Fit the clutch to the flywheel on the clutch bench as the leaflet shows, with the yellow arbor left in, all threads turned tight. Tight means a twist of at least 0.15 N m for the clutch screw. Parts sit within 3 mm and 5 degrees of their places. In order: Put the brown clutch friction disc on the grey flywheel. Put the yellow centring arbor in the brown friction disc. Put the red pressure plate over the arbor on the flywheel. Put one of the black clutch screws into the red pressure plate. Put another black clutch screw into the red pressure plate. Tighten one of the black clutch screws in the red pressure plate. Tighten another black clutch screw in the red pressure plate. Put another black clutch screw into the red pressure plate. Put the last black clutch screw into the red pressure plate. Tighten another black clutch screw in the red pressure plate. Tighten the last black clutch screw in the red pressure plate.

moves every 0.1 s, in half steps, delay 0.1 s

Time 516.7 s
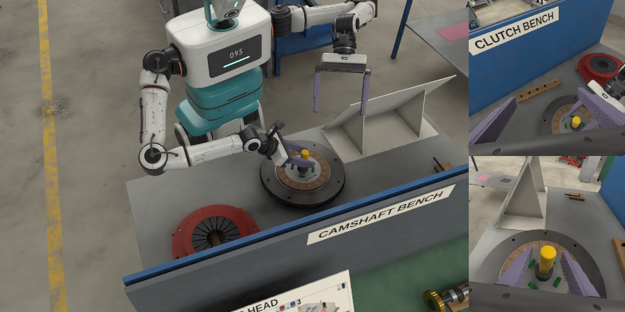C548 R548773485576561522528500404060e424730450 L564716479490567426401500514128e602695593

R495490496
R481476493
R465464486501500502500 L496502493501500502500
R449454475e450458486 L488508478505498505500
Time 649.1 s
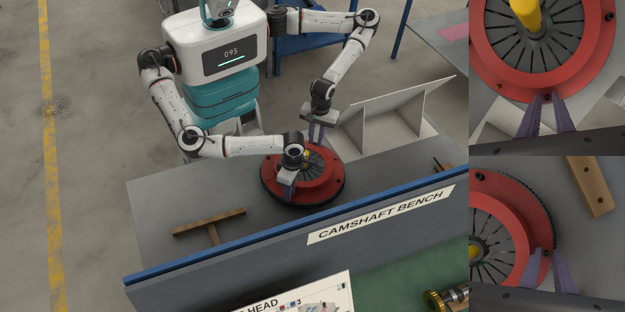C548 R528788454500600500463500407022e454723460 L557788514500600500406500535022e599697572

R500500500502476501500 L500500500500480500500
hold
hold
hold
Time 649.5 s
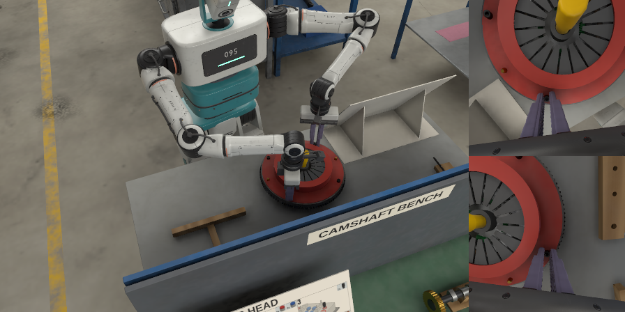C548 R528788454500600500493500400012e454722460 L557788514500600500400500510012e599697572

R500500500500506500500 L500500500500508500500
R500500500500536500500 L500500500500544500500
R500500500500568500500e499514504 L500500500500582500500e501492496
R500500500500580500500 L502500501500598500500
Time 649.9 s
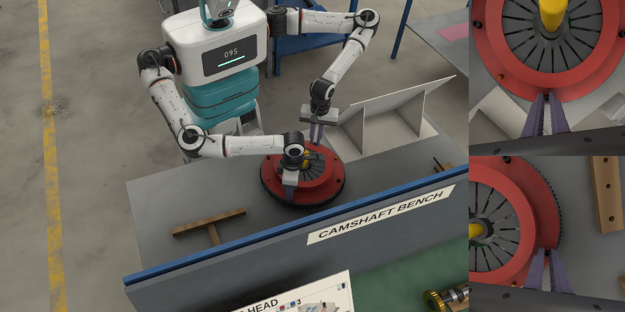C548 R528788454500600501474500403012e454722460 L557788514500600500405500532012e599697572

R500500500500582500500 L500500500501602498500
R501500498500584500500 L502500501501602498500
R501502498500584500500 L500500500500600500500e499492498
R501502498499584502500 L501500498500600500500
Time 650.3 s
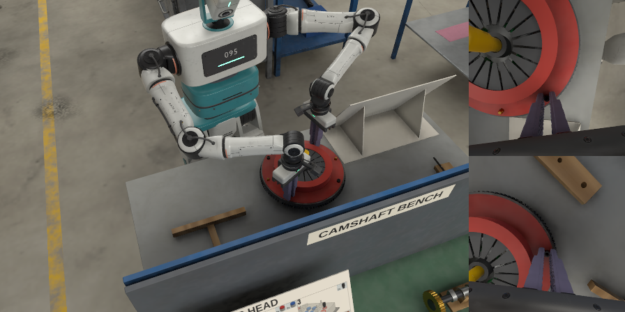C548 R529787454500600501423501436012e454725461 L557788514500600500454500589012e599696572

R498502499499584502500 L500500500500602500500
R498502499500584500500 L500500500500602500500e499494498
R498502499500584500500 L500500500500602500500
R498502499499584502500 L500500500500602500500
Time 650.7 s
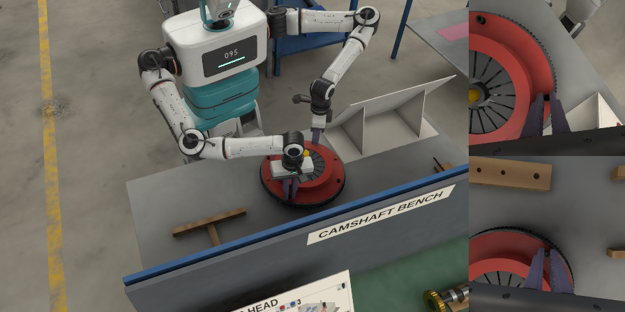C548 R529787454501600500400501495011e454727462 L557788514500600499528501596012e599695571

R499502502499576502500e504514514 L500500500500594500500e499492496
R499502502500548500500 L500500500501558498500
R500502500500518500500 L500500500501520498500
L500500500500504500500
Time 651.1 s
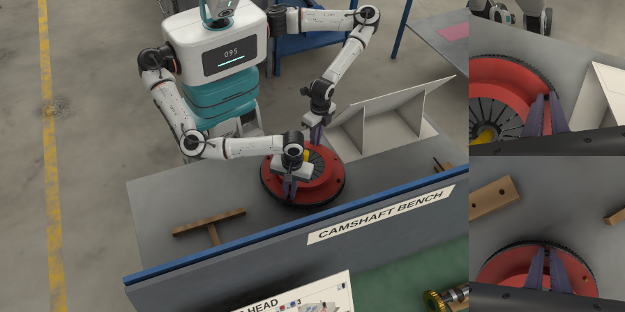C548 R529787454500600500408500538012e455730464 L557788514500600500574500568012e599693571

hold
hold
R498502499500500500510 L500500500500500500510
hold
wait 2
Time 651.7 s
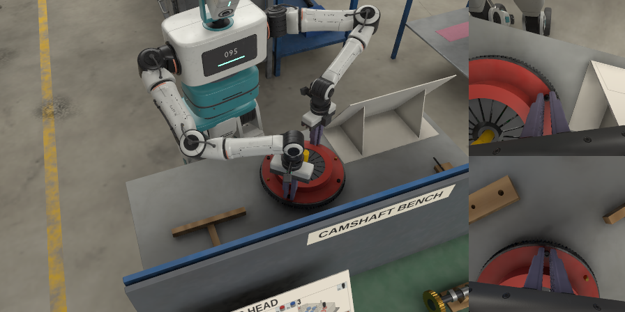C548 R529787454500600500408500539012e455730464 L557788514500600499574500567013e599694571

hold
hold
R502496501 L500496500
R502482501 L500482500
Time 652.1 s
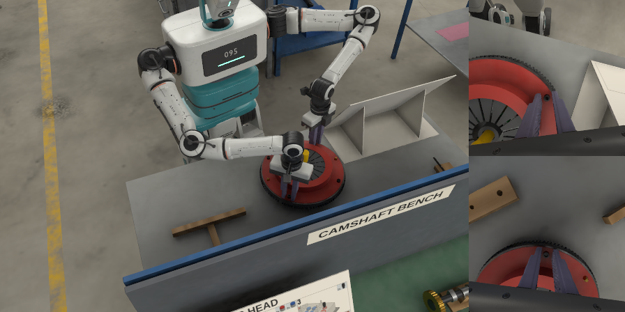C548 R528788453500600500408500539022e454730464 L557788514500600500574500567022e599694571

R500462500 L500464500
R488444497500498500503 L500442500
R476432491497490495520e469472470 L500424500500500500540
R456436479490468485500e423468449 L498412499500500500540
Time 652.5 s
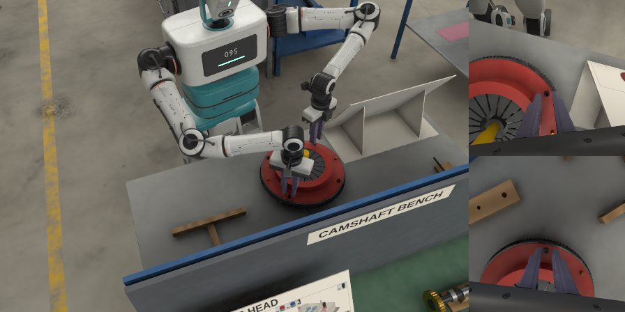C548 R528780453500600500408500539022e454727462 L557780514500600499574500567022e599691573

R437446472482448476537e382480446 L498406499502500501540
R423456470478440475500e362494459 L499410502502500501540
R419464469476438476535 L500418500500500500540
R418466466471440479500 L500438500500500500540
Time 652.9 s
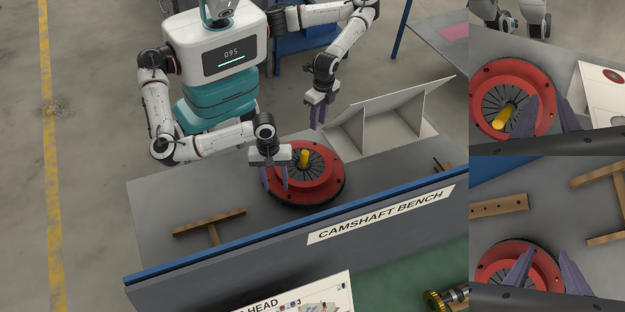C548 R515768448518598490402518505059e431723452 L557760514500600499574500567045e598683577

R418462466466442480516 L500458500502500501540
R418462468464444481500 L500480500502500501540
R418462468461446485517 L500494500500500500525
R418462466458448486500
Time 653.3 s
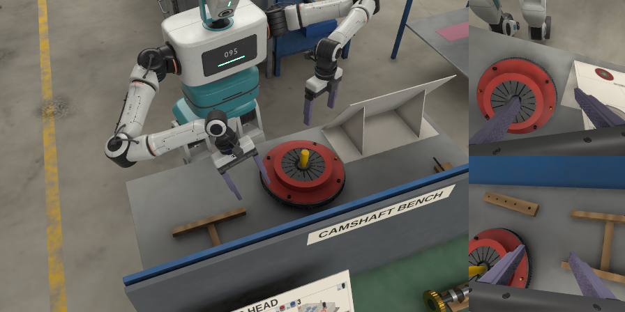C548 R496759441540589478414528456091e398721453 L557750514500600500574500567123e598680578

R418462466456452487513
R421464469455456489500
R430466474459462490506
R448474479469472493500
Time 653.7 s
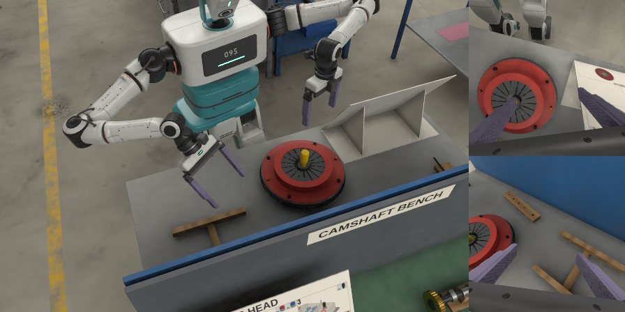C548 R479751434558575469440514421122e366711468 L557749514500600499574501567128e598680578

R467482484478482496500
R484492491488492499500
R495498496
hold
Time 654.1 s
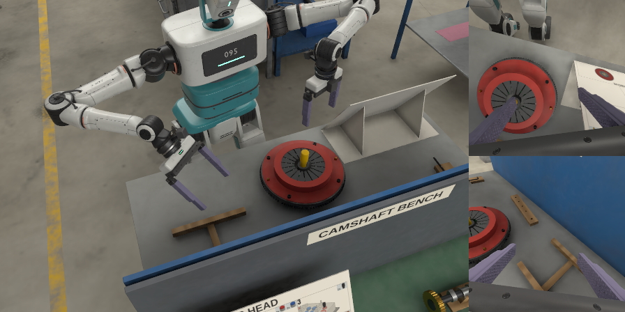C548 R470747431566567465453500412128e355702479 L557750514500600499574501567128e598680578

hold
R500500500
hold
hold
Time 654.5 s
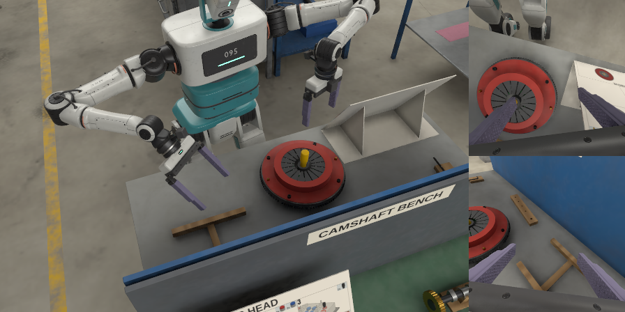C548 R470747431565567465453500412128e355702479 L557750514500600499574501567128e598680578

hold
hold
hold
hold
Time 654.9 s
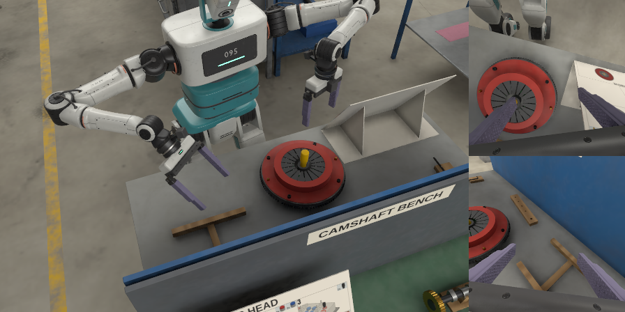C548 R470747431565567465453500412128e355702479 L557750514500600499574501567128e598680578

done
